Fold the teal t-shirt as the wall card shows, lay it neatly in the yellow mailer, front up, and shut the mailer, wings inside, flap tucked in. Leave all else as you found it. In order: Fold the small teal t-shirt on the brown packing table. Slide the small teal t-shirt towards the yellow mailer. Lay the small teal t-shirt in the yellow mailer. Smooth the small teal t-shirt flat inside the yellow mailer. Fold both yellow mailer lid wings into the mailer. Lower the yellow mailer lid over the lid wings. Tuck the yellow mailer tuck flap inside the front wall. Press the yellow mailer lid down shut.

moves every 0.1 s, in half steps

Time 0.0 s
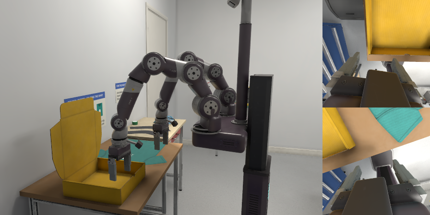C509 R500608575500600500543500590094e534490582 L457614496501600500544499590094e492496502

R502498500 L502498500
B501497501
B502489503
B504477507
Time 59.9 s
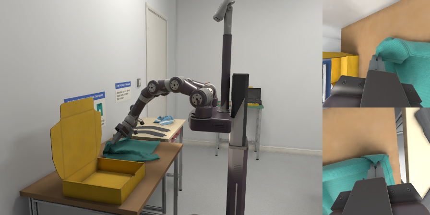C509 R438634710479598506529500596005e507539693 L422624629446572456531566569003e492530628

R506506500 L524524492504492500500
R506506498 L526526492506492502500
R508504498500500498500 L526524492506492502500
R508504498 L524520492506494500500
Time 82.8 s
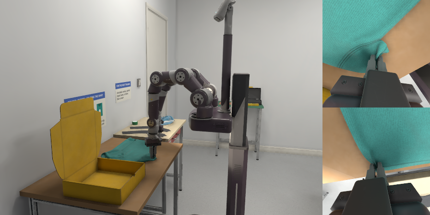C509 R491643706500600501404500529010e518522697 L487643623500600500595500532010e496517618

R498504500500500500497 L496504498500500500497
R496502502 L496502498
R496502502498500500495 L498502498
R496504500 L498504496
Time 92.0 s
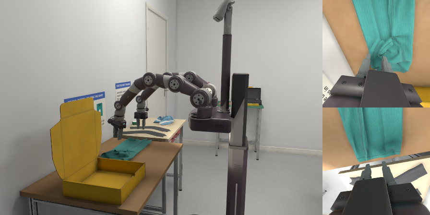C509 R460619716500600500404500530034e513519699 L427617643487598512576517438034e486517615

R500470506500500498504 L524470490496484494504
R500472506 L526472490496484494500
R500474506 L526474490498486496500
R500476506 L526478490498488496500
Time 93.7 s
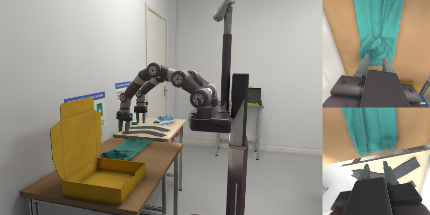C509 R460608720501600500405501530041e515514700 L438606640491599505588510454041e493504615

B502492472
L502498504 B503487457
B504483445
R504500504 B505481436
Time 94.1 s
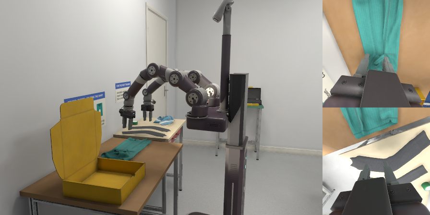C509 R475609743501600500410501544041e525514713 L442606667492599506581510442041e492504631

B505479430
B504479429
B504479430
B504481435
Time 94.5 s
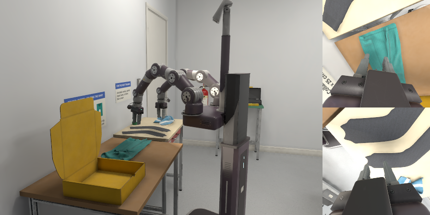C509 R504609773501600500421500562041e546514732 L455606706493599508567510426041e496504659

B504483443
B503487455
B502491468
B501495483
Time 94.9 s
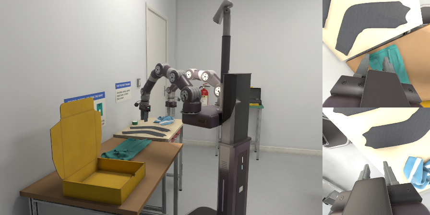C509 R523609787500600500429501571041e561514743 L466606726494599508557510419041e502504677

hold
hold
hold
hold
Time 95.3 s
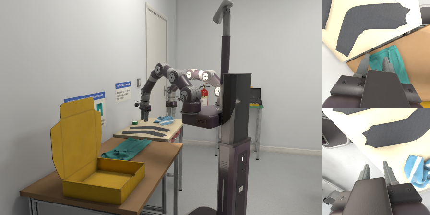C509 R523609787501600500429501571041e562514743 L466606726494599509557510419041e503504679

hold
R498498490500502502500 L498498498500502500500
R494498480500506502500 L494498496500506502500
R490498470500510502500 L488498494498510502500
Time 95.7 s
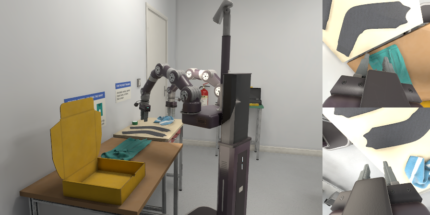C509 R522609784500600500432500573041e562513742 L465606726494599508555510417041e502504678

R486498464498512504500 L486498494498512502500
R482498456498516506500 L482500494498516504500
R480500448498518506500 L478500494498518504500
R477500442498520506500 L476500492496520504500
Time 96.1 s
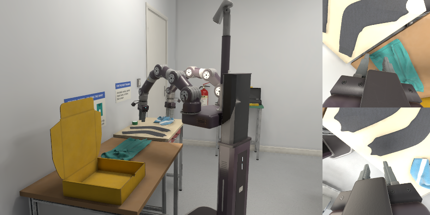C509 R517609774496600499441498581041e561510738 L461606725493600507544509411041e501506678

R473502436496524506500 L474502492496524506500
R471502434496524508500 L472504494496526506500
R471502436496524508500 L474506494498524506500
R471504438496524508500 L476506492498524506500
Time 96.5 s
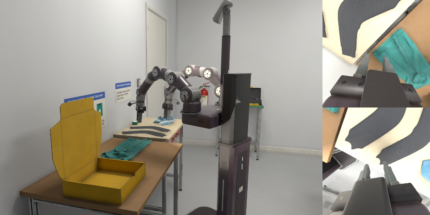C509 R510610761490599498457497590041e559507731 L455608724491599506526508404041e498509678

R471506440496524508500 L478506492496524506500
R471506440496524508500 L478506494496524506500
R471506440496524508500 L480508496496524504500
R471506442496524508500 L480508496496524506500
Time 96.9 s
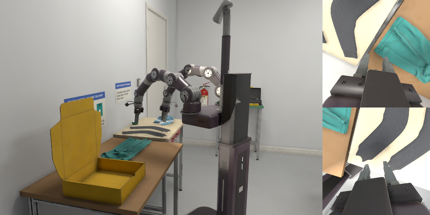C509 R503612748484599499475497597041e556506724 L449610723489599505507506400041e496512678

R469506444498524508500 L482510494496524506500
R469508446498524508500 L484512494498524506500
R471510446496524508500 L486512496498524506500
R470510448496524508500 L486512496496524506500
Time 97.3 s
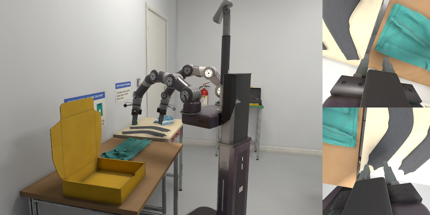C509 R496614736479598500494498600041e552506717 L446613722486599505488503401041e494515678

R470510450496524508500 L486512496496524506500
R470510450498522508500 L488514498496524504500
R470512450498520508500 L492516498496522504500
R468518452498518506500 L492518496
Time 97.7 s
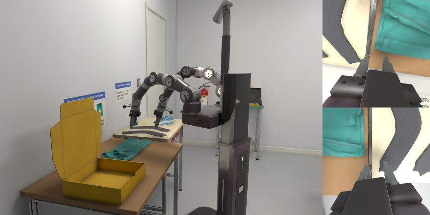C509 R489617725474597503510500599041e549508711 L443616721484599505472500404041e492518678

R468524454500514506500 L492524496
R468532456500514504500 L492532496
R468536458500514504500 L494536498
R470536462500512504500 L496536498
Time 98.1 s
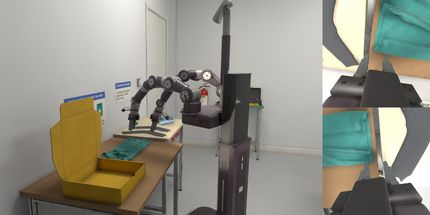C509 R482625716472596506521500598041e543515704 L441624721484599504472500404041e491524679

R474534468500510504500 L498536498
R478528474502508504500 L500530498
R482522478502506504500 L500524500
R488516484500506504500 L500518500
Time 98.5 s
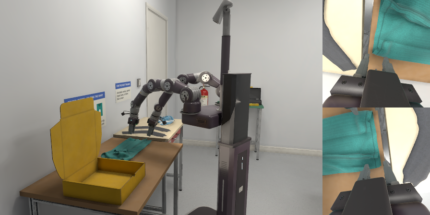C509 R477631711471595509527500596041e540523700 L440631720484599504472500404041e489531679

R492512488500504502500 L502512498
L502504500
R502500498 L504500500
hold
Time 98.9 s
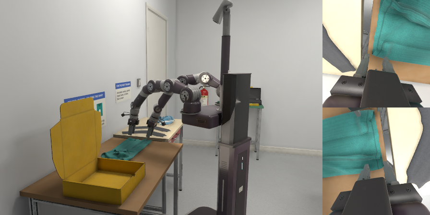C509 R476632710470595509528500596041e539525699 L440632720483598505472500404041e489532679

hold
hold
hold
R504498502 L504496500
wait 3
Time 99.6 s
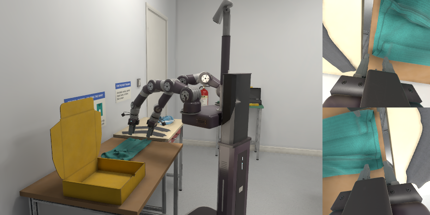C509 R476632710470595509528500596041e539525699 L440632720483598505472500404041e489532679

R502500498 L502500498
R500504496 L502504494
R500508496 L502508492500502500500
R500510494498502500503 L500510490500502500503
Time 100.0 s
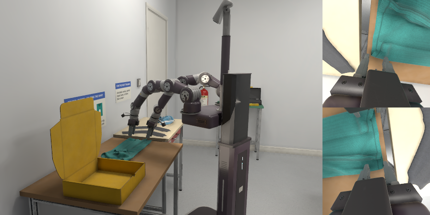C509 R475634709470595509529500596041e539526699 L440634719484599505471500404042e489532679

R500512494498502498500 L500512490
R500512494 L500514492
R500512494 L500514494
R500512496 L500512494502500502500
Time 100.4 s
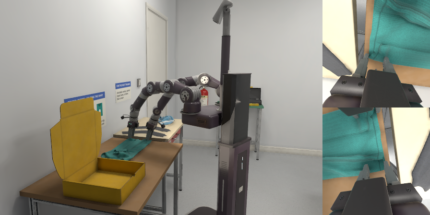C509 R475637708472596509529500596044e538530698 L439637718484599505471500404044e488535678

R500512498 L502512496
R500512498 L502514498
R500508498500500500500 L500512500
R502506500 L502508500
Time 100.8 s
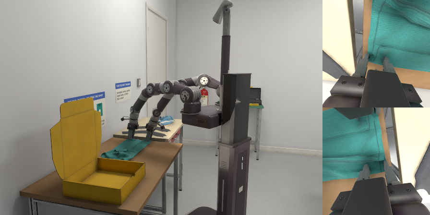C509 R474640708472596509529500596044e537532698 L439640717483598505471500404044e488537678

L502502500
hold
R502498500
hold
hold
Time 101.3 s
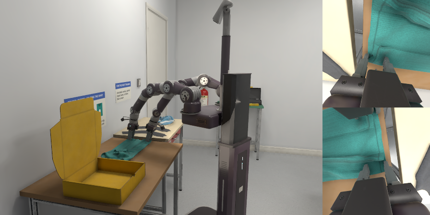C509 R474640708472596509529500596044e537533698 L439641717483598506471500404044e488538678

R502500500 L502500500
R502502500 L502502500
R502504500 L502504500
R500504500 L502504500
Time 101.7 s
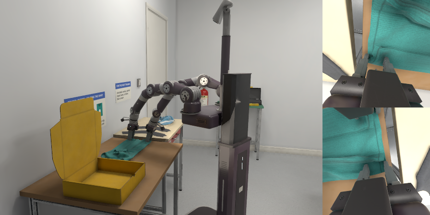C509 R474641708472596509529500596044e537534698 L439642717483598506471500404044e488539678

R500504500 L502504500
R502504500 L500504500
R502504500 L500504500
R500504500500500500494 L502504498500500500494
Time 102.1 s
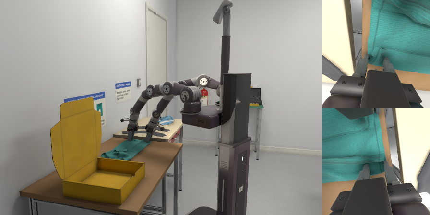C509 R474642708472596509529500596044e537535698 L439643718483598506471500404044e488541678

R500504498 L502504498
R502504496500500500495 L500504496500500500490
R502504496 L500504494
R502504496500500500494 L502504494500500500493
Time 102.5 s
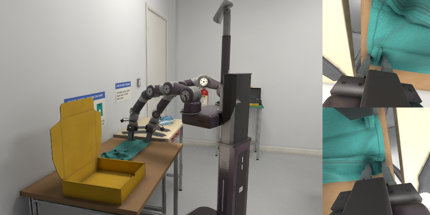C509 R473642707472596509529500596027e536536698 L438643717483598505471500404027e487541678

R500506494 L502504494
R500506494498500500495 L502506494500500500495
R502504496 L502506494
R502504496500500500494 L502504494500500500494
